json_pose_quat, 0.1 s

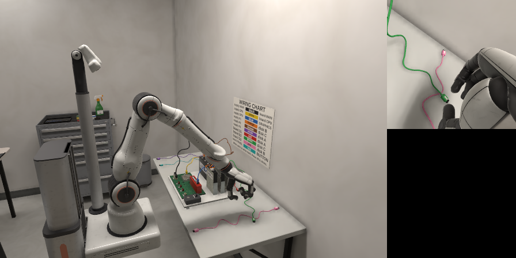R 627 -8 105, -1 -14 -99, 98 -21 2, 14, tips 24 42 155, 24 92 157, 9 61 105, -14 58 93, -30 55 84. Base. Camera 33 -931 814, 33 90 -29, 94 -34 -1
{"arm": {"position": [0.627, -0.008, 0.105], "rotation": [0.050, 0.775, 0.628, -0.047], "gripper": 0.014, "thumb": [0.024, 0.042, 0.155], "index": [0.024, 0.092, 0.157], "middle": [0.009, 0.061, 0.105], "ring": [-0.014, 0.058, 0.093], "little": [-0.030, 0.055, 0.084]}, "base": [0.000, 0.000, 0.000]}

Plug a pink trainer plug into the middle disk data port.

{"arm": {"position": [0.637, -0.038, 0.074], "rotation": [0.048, 0.815, 0.574, -0.065], "middle": [0.009, 0.062, 0.106]}}
